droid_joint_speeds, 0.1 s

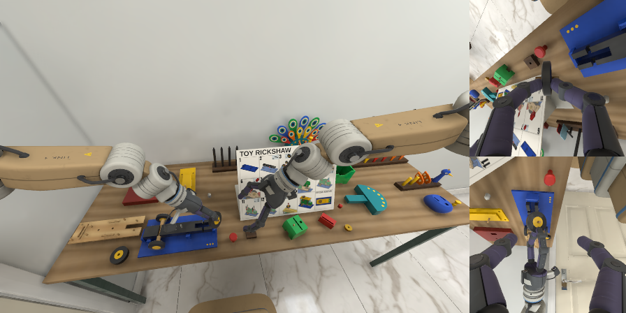R joints 104 37 -115 120 -32 6 -8, 344 -69 976, 1 62 -79, -100 0 -2, 85, tips 0 -51 146, 0 50 147. L joints 93 23 -109 102 -42 3 49, 373 37 906, 0 -50 -87, 51 75 -43, 7, tips 0 11 145, 0 -13 146. Torso joints 525. Base. Head -7 41. Camera 105 -11 1402, 75 -9 -66, -12 -99 0

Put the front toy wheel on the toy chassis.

[0.97, -0.32, 0.19, 0.40, -0.79, 0.57, 0.84, 0.33, 0.000, 0.000, 0.000, 0.000, 0.000, 0.000, 0.38, -0.61, -0.42, -0.37, -0.27, 0.28, -1.16, 1.00, 0.000, 0.000, 0.000, 0.000, 0.000, 0.000, -0.008, 0.000, 0.000, 0.00, 0.00, 0.00]
